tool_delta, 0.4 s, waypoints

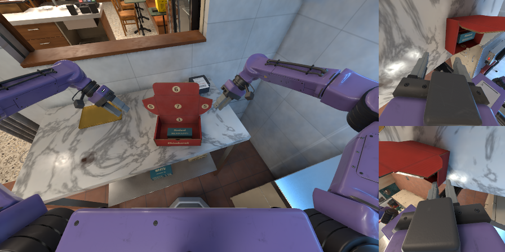R 138 438 420, -54 82 -19, 78 58 26, 21. L -311 438 389, 56 82 -12, 80 -57 -16, 63. Base. Head 0 55. Camera 611, 0 82 57, 100 0 0

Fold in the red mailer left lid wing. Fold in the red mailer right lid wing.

R496537474500505508500 L555528519500495508500 B482500531
